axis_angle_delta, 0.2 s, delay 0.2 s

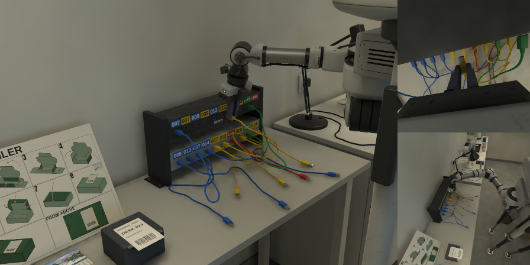R 797 -124 957, 21 0 -98, 0 -100 0, 13. Camera -183 848 1457, 71 -60 -38, -65 -76 -3

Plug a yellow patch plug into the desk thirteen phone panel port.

position: 0.8 0.0 -0.1; rotation: -0.35 0.39 0.85 1.0; gripper: 0.0
